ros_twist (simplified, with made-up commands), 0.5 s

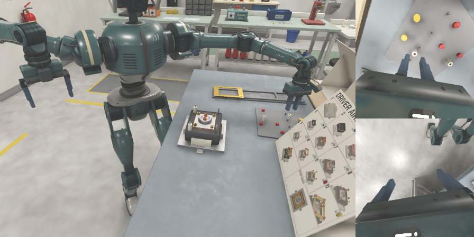R 250 -379 235, 0 0 -100, -18 98 0, 110. L 497 568 71, 1 -2 -100, -29 -96 1, 27. Base. Camera 1041 -315 604, -73 39 -56, 46 89 1

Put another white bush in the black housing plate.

right_twist: {linear: {x: 0.000, y: 0.000, z: 0.000}, angular: {x: 0.00, y: 0.00, z: 0.00}}
right_gripper: {position: 0.110}
left_twist: {linear: {x: 0.000, y: 0.001, z: -0.061}, angular: {x: 0.00, y: 0.00, z: 0.00}}
left_gripper: {position: 0.027}
cmd_vel: {linear: {x: 0.000, y: 0.000}, angular: {z: 0.000}}
